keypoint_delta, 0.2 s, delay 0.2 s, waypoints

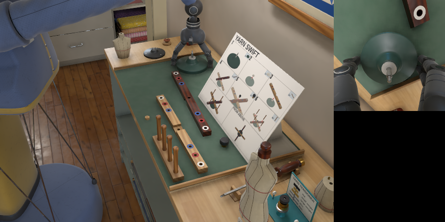R 101 831 1497, -1 100 -1, -97 -1 24, 152, tips 0 -88 177, 15 86 179, -15 87 178. Camera 862, -1 60 80, 100 2 0

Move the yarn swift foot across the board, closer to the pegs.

R500500500489499503510500498t500505501i500492500m500491500
